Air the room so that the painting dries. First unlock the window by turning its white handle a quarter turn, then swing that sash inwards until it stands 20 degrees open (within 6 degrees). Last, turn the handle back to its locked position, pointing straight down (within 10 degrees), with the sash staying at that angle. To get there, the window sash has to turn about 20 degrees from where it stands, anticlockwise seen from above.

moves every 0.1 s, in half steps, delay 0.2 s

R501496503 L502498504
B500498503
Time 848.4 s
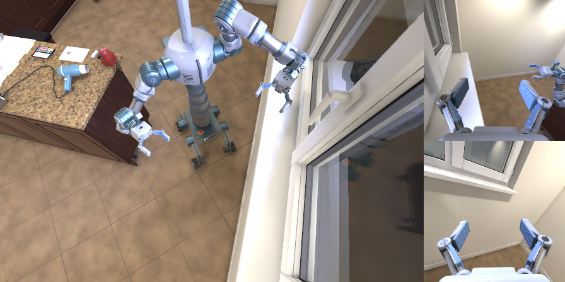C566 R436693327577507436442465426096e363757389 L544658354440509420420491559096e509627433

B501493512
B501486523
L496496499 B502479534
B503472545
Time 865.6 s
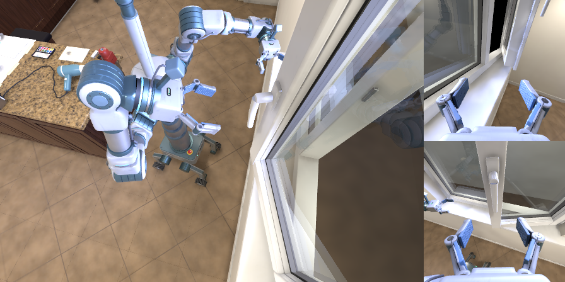C566 R496596309586550508508501400085e429643294 L555658392513509401401491486096e475627425

done
